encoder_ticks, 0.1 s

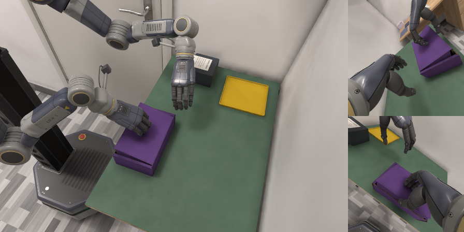R joints -7 21 -26 103 4 -86 29, 465 14 927, -7 20 -98, 99 16 -3, 46, tips 15 17 124, 21 77 125, 4 80 126, -12 77 122, -27 77 109. L joints 25 49 -30 66 67 -89 -73, 586 143 963, 17 -14 -98, -14 98 -16, 75, tips 15 -2 124, 21 -92 126, 4 -92 125, -13 -92 121, -27 -92 108. Torso joints 621. Base. Camera 732 -381 1605, -18 56 -81, 94 33 2
1973,2287,1757,3225,2093,1073,2382,46,15,17,124,21,77,125,4,80,126,-12,77,122,-27,77,109,2334,2607,1709,2802,2806,1038,1214,75,15,-2,124,21,-92,126,4,-92,125,-13,-92,121,-27,-92,108,621,0,0,2048

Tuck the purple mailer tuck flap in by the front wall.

1971,2337,1762,3167,2145,1004,2394,47,15,15,124,21,78,125,4,77,126,-12,79,122,-27,81,109,2411,2506,1756,2932,2821,1041,1293,75,15,-2,124,21,-92,125,4,-92,125,-13,-92,121,-28,-94,107,621,0,0,2048
